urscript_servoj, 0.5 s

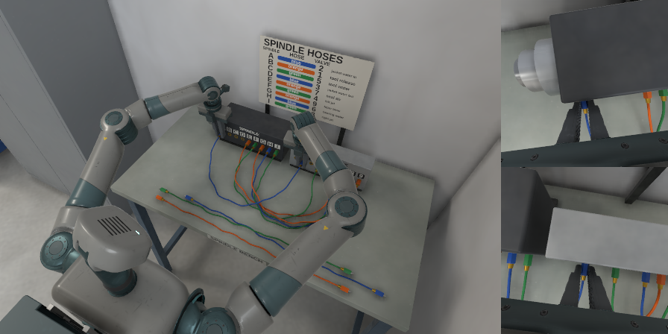R joints 107 30 -98 75 -86 85 -133, 769 -213 62, 24 -1 -97, -3 -100 0, 14. L joints 104 21 -94 63 95 -89 40, 783 159 63, 17 -1 -99, -3 -100 0, 15. Torso joints 510. Base. Camera -84 -398 1006, 60 29 -75, 43 -90 0
servoj([1.8632, 0.5154, -1.7119, 1.3040, -1.5094, 1.4760, -2.3281]) # right
rq_move(226) # right
servoj([1.8201, 0.3664, -1.6493, 1.1047, 1.6659, -1.5548, 0.7033]) # left
rq_move(226) # left
set_torso([0.510])
set_base([0.000, 0.000, 0.0000])

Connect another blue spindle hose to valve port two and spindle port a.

servoj([1.8584, 0.5168, -1.7101, 1.3052, -1.5235, 1.4587, -2.3251]) # right
rq_move(255) # right
servoj([1.8153, 0.3615, -1.6466, 1.0953, 1.6526, -1.5466, 0.6987]) # left
rq_move(255) # left
